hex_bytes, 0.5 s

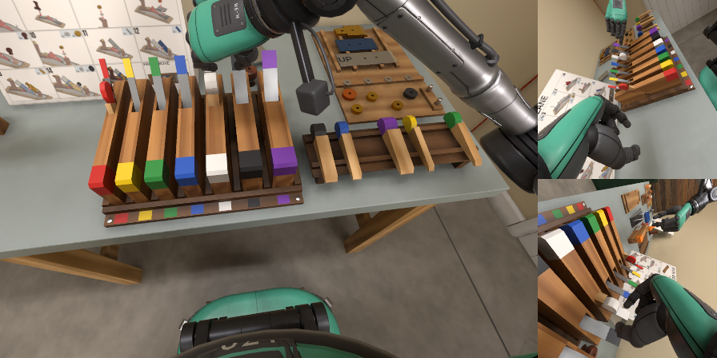R -60 240 334, -8 79 61, -99 1 -14, 14, tips 15 26 124, 15 67 125, 6 43 74, -10 40 65, -22 39 60. L -445 227 244, 0 100 1, -89 1 -46, 18, tips 15 -24 125, 15 -70 126, 7 -43 74, -10 -40 66, -21 -39 60. Base. Camera 1196, 3 87 48, 100 -3 0

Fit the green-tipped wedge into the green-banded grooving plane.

8C925B7F77FCA1F7F2DA27FF80E8018027F1800800800800800800800800800800800800800800800800CEF800800800800800800800800800800800800800800800800800800
